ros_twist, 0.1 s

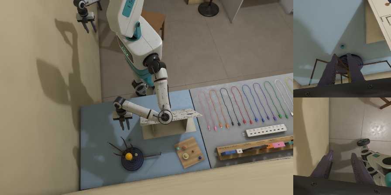R 240 -460 300, 0 0 -100, -87 49 0, 52. L 406 370 146, 19 36 -91, -88 47 0, 28. Base. Camera 393 752 1395, -18 -37 -91, -85 53 -5

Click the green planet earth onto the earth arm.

right_twist: {linear: {x: 0.000, y: 0.000, z: 0.000}, angular: {x: 0.00, y: 0.00, z: 0.00}}
right_gripper: {position: 0.052}
left_twist: {linear: {x: 0.047, y: 0.109, z: -0.222}, angular: {x: 0.00, y: 0.00, z: 0.00}}
left_gripper: {position: 0.028}
cmd_vel: {linear: {x: 0.000, y: 0.000}, angular: {z: 0.00}}
